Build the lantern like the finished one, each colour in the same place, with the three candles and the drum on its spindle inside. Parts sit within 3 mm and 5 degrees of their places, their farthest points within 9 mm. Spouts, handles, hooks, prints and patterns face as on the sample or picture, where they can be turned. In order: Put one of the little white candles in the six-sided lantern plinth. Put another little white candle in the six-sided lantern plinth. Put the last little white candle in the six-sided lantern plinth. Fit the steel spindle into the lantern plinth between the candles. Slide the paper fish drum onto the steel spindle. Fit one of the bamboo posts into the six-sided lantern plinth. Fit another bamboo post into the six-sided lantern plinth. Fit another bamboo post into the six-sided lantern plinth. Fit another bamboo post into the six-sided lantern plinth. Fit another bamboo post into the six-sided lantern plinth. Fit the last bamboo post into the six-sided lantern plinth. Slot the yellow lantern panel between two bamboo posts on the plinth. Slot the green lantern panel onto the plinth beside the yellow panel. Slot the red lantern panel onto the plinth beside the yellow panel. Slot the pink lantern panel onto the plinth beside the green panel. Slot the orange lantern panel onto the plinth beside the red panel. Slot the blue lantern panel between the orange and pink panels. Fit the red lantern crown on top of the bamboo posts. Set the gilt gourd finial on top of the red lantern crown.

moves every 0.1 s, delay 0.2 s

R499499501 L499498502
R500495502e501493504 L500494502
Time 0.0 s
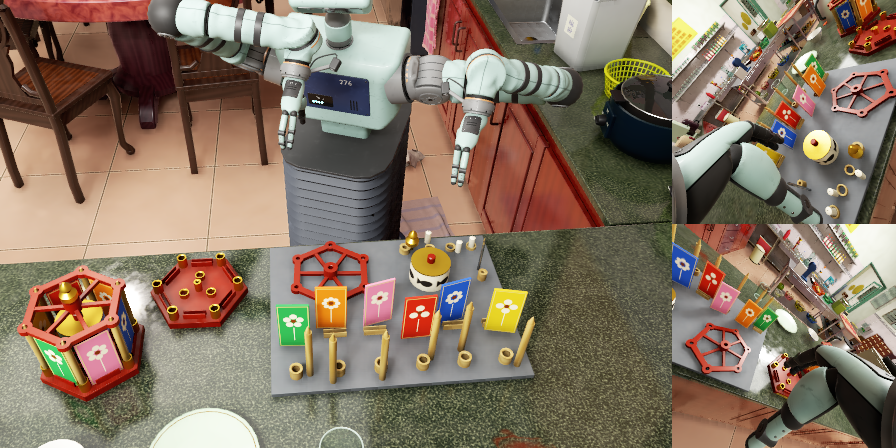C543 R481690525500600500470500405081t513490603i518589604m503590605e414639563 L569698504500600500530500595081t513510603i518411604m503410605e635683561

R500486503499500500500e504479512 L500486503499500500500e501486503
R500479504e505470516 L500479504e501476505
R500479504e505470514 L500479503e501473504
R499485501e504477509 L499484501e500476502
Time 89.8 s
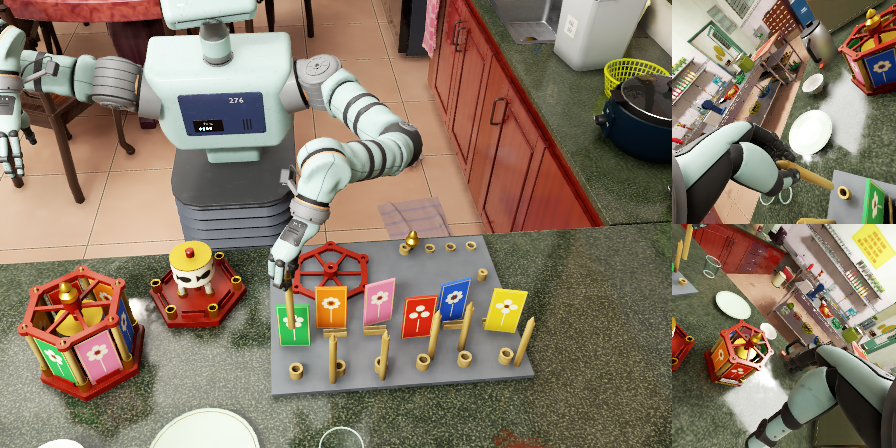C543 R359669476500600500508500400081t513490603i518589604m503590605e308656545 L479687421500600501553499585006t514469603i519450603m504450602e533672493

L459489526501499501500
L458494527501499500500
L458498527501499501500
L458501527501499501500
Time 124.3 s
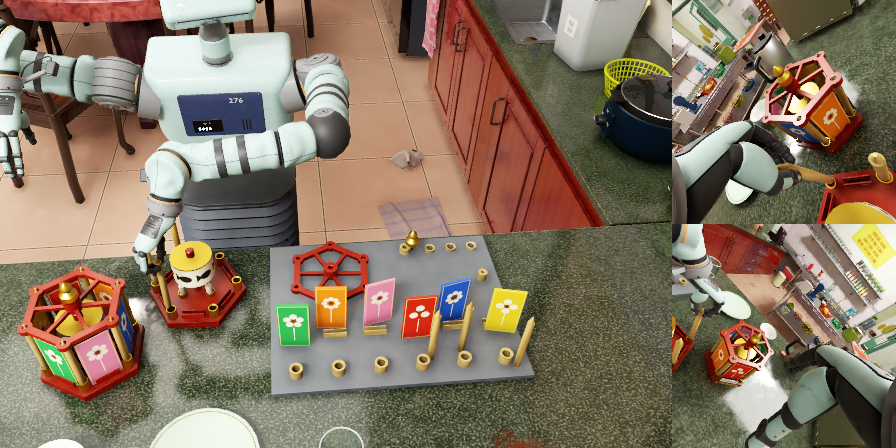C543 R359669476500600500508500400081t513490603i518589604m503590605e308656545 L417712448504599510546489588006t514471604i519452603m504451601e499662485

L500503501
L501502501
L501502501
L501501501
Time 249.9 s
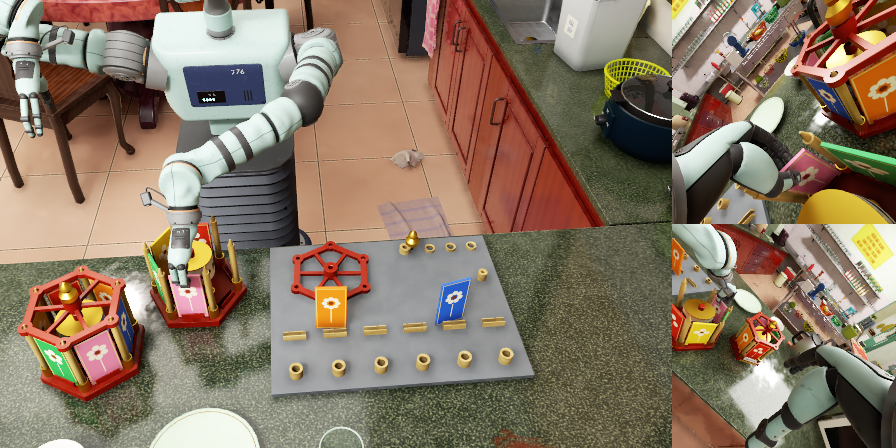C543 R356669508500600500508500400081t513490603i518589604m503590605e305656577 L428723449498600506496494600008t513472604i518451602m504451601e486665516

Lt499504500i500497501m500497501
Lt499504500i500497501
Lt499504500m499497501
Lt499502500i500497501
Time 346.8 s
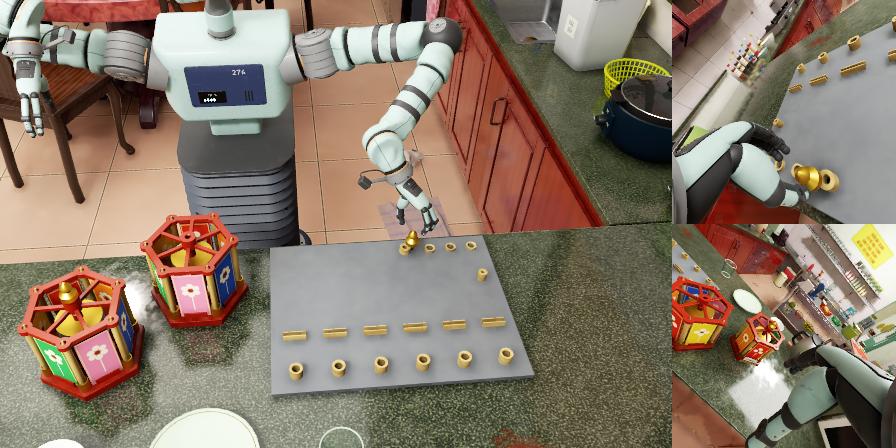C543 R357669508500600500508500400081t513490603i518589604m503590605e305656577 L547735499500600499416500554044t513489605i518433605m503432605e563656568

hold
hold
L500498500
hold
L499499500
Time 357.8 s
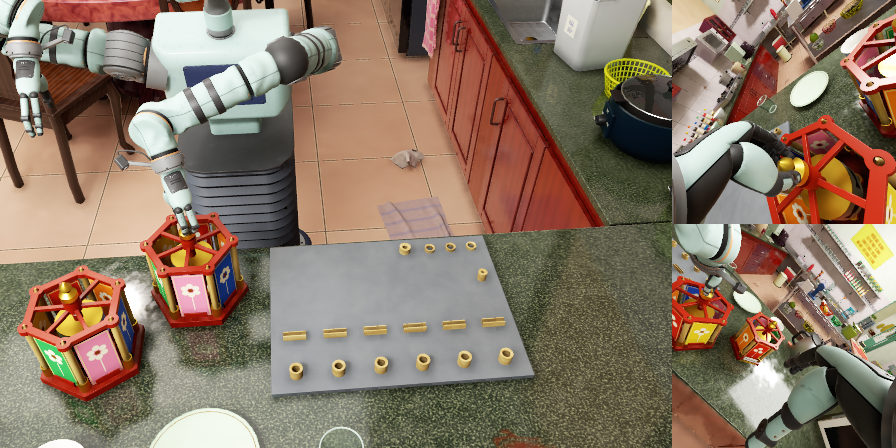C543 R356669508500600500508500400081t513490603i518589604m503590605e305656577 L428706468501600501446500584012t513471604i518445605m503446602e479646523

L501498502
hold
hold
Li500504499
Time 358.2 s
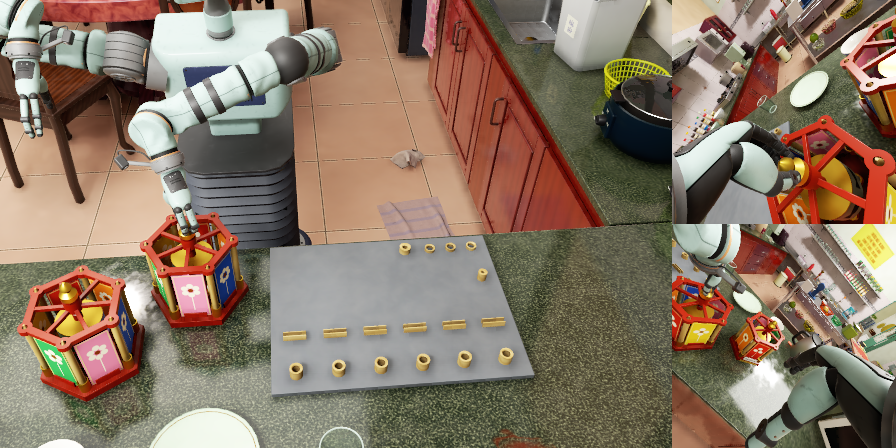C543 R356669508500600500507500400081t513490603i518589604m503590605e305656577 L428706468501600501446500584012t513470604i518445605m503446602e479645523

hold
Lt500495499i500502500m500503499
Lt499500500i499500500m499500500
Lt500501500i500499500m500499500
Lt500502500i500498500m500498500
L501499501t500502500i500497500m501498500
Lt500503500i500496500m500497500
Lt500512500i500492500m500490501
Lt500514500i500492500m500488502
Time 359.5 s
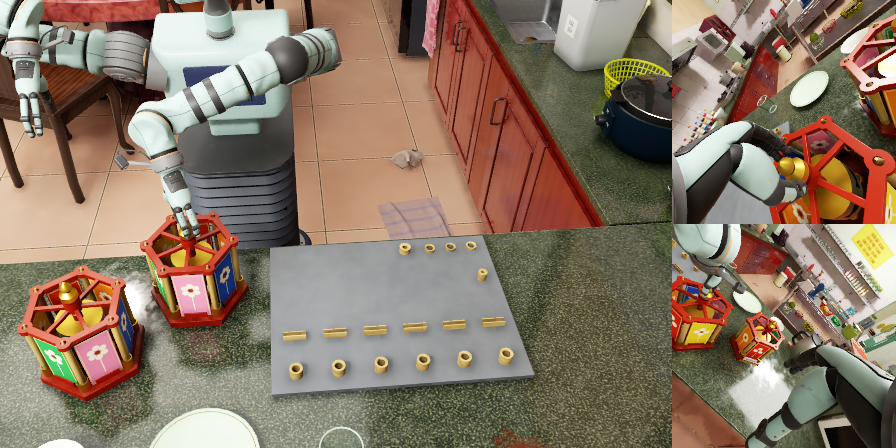C543 R356669508500600500508500400081t513490603i518589604m503590605e305656577 L428706468501600501446500584040t513486604i518435606m503432604e479645523

hold
L501498501
L501493501
L501485501
L501477504
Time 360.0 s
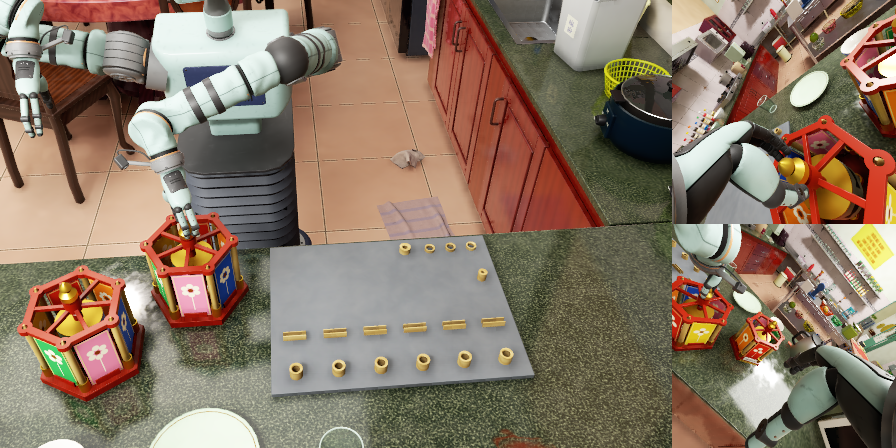C543 R356669508500600500508500400081t513490603i518589604m503590605e305656577 L428705468501600501446500584041t513487604i518434605m504434605e479645523

L501470507
L500469517
L499473532
L498480542
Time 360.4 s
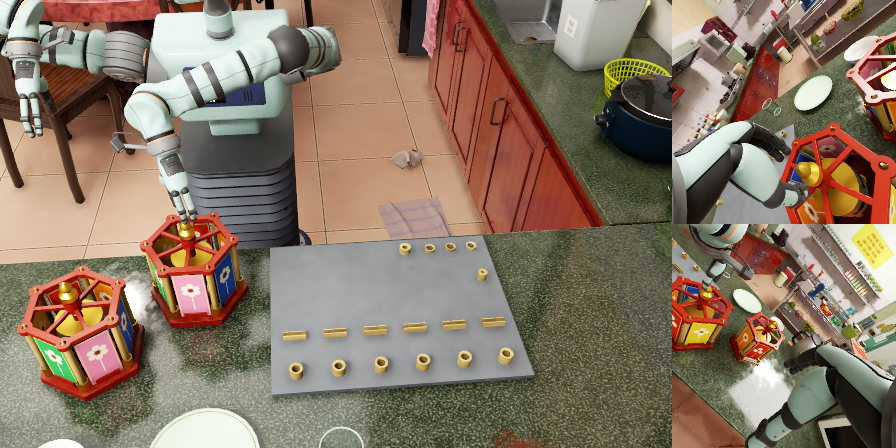C543 R356669508500600500508500400081t513490603i518589604m503590605e305656577 L427694472501600501446500584041t513487604i518434605m504434605e480638527

L497488547
L498494543
L499497534
L500498522501500500500e501495504
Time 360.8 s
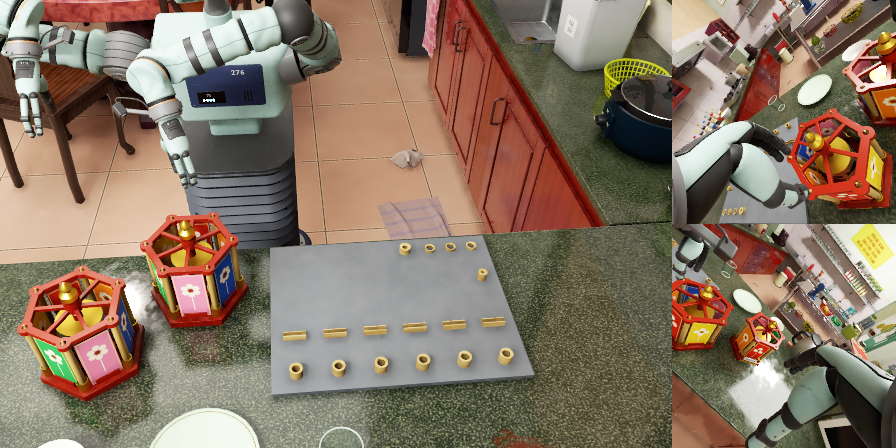C543 R356669508500600500508500400081t513490603i518589604m503590605e305656577 L426688492501600500446500584041t513487604i518434605m504434605e482627534

hold
hold
hold
hold
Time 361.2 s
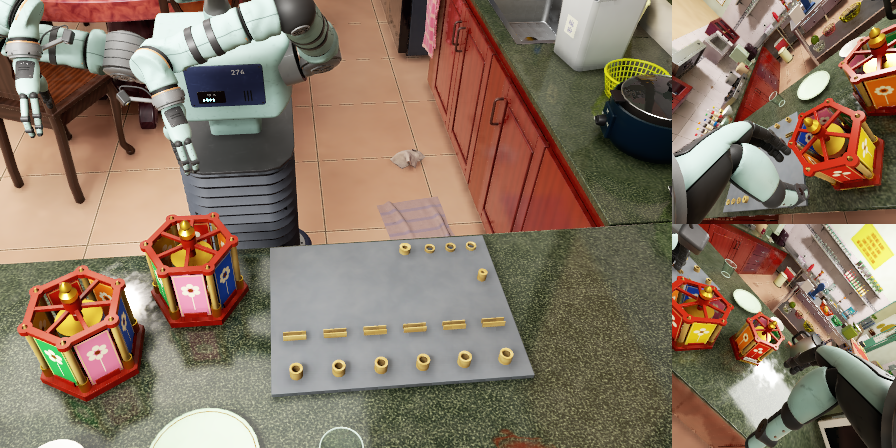C543 R356669508500600500508500400081t513490603i518589604m503590605e305656577 L426688495501600501446500584041t513487604i518434605m504434605e483625535

hold
hold
L500499502
L500499502
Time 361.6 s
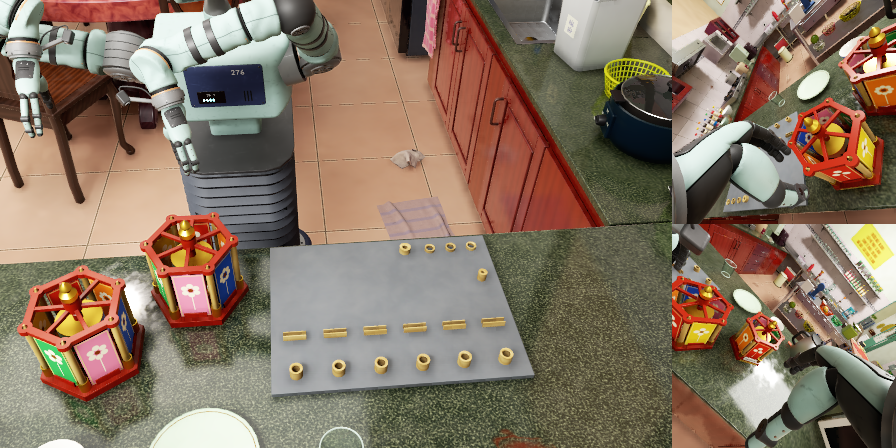C543 R356669508500600500508500400081t513490603i518589604m503590605e305656577 L426688496501600501446500584041t513487604i518434605m504434605e483625535

hold
L501498502
hold
hold
hold
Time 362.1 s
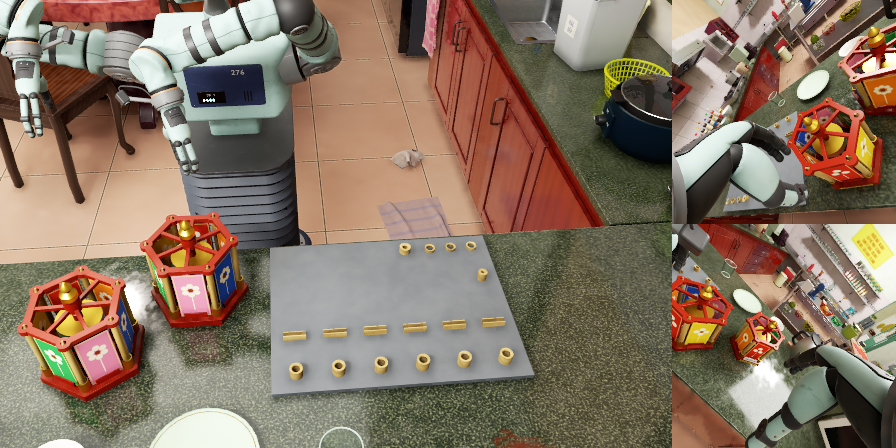C543 R356669508500600500508500400081t513490603i518589604m503590605e305656577 L426688496501600501446500584041t513487604i518434605m504434605e482625536

hold
hold
hold
hold
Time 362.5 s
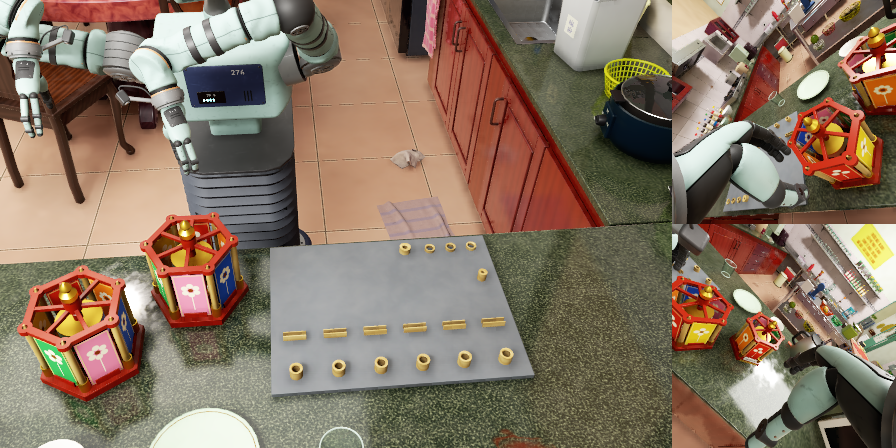C543 R356669508500600500508500400081t513490603i518589604m503590605e305656577 L426688496501600501446500584041t513487604i518434605m504434605e482625536

hold
hold
hold
hold
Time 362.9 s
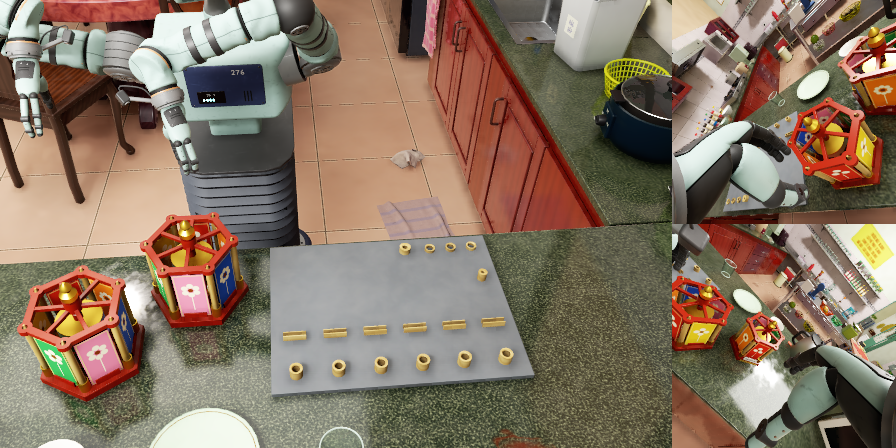C543 R356669508500600500508500400081t513490603i518589604m503590605e305656577 L426688496501600501446500584041t513487604i518434605m504434605e482625536

done
